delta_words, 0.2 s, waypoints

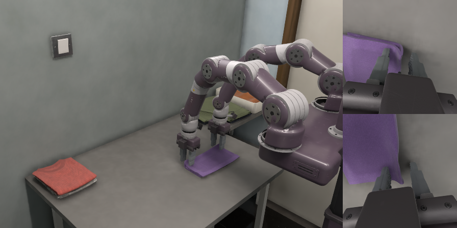R 240 858 1474, 1 100 -1, -71 1 71, 38. L 91 856 1332, 0 100 0, -70 0 71, 38. Base. Camera 1667, 1 43 90, 100 -2 0

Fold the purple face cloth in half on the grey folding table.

R right 0 L up 1 tipaway 0 B500500500
